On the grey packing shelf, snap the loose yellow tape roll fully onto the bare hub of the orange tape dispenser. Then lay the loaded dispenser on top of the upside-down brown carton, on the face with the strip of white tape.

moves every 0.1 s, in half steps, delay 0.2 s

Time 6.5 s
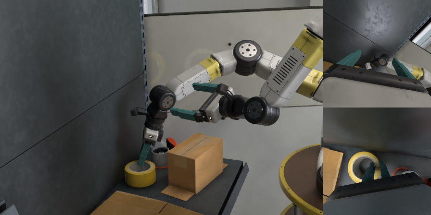C520 R469690614465594501500499600020e572602643 L509612565427507568561460569110e616539516

R525430542
R538460569
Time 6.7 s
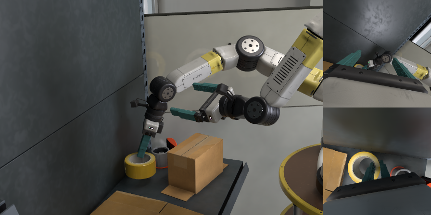C520 R470681616465594501500499600020e574598643 L510612565427507568561460569110e616539516

R544482584
R549496585
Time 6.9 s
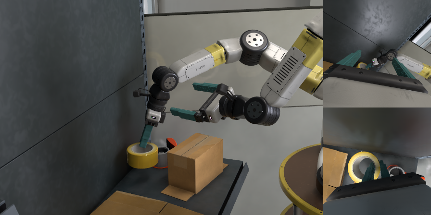C520 R473675621465594501500499600020e578593646 L510612565427507568561460569110e616539516

R549502585
R544500580498498498500
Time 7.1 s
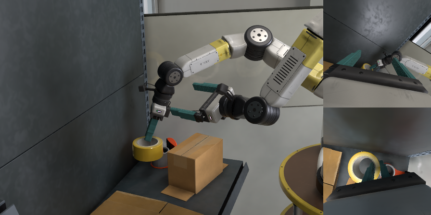C520 R478673631465594501500499600020e584590652 L510612565427507568561460569110e616539516

R535498563
R526500544500500500500
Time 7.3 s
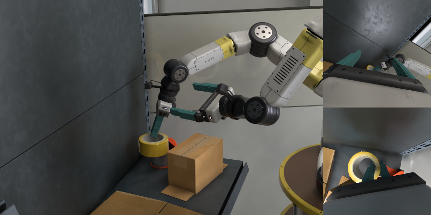C520 R483674640465594500499499600020e589589658 L510612565427507568561460569110e616539515

R513500520
R507498505
